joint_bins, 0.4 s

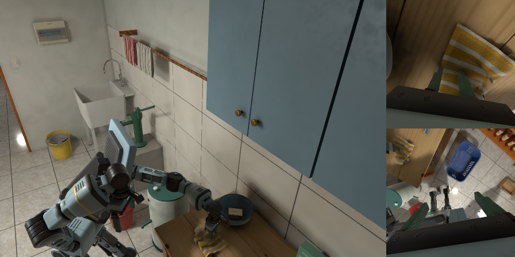R joints 19 147 53 83 -33 114 -140, 370 -252 506, 0 0 -100, 0 -100 0, 110. L joints 110 10 -76 45 -106 91 10, 671 129 23, 0 0 -100, -41 -91 0, 35. Torso joints 356. Camera 795 -913 1345, -20 84 -51, 97 23 0

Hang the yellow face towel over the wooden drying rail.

128 128 128 128 128 128 128 255 127 128 128 127 128 127 127 82 128
